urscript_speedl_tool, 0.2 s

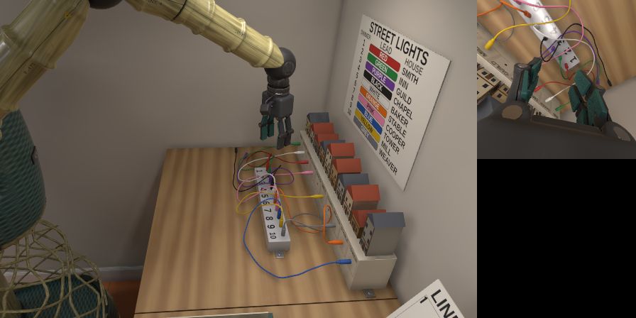R 120 526 911, 2 100 2, -63 0 77, 60. Base. Camera 718, 1 55 83, 100 -1 0

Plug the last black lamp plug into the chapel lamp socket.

speedl(in_tool([-0.053, 0.286, 0.004, -0.07, 0.02, -1.08]), a=5)
rq_move(119)
set_base([0.000, 0.000, 0.00])
